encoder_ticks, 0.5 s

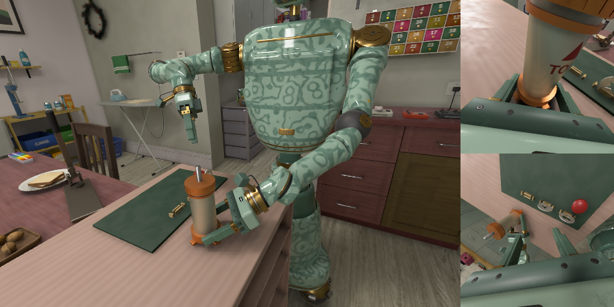R joints 78 70 -78 129 93 -74 -37, 441 -236 187, 37 30 -88, -79 -39 -46, 61. L joints 50 -3 -55 43 -96 26 -70, 612 -115 24, 48 -77 -42, -85 -53 1, 71. Torso joints 353. Base. Camera 960 111 379, -85 -37 -38, -38 92 -6
2933,2849,1162,3510,3107,1206,1622,61,2617,2015,1423,2542,961,2342,1254,71,353,0,0,2048

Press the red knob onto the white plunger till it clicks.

2779,3011,1123,3588,2917,1437,777,61,2618,2015,1422,2540,961,2344,1256,61,353,0,0,2048
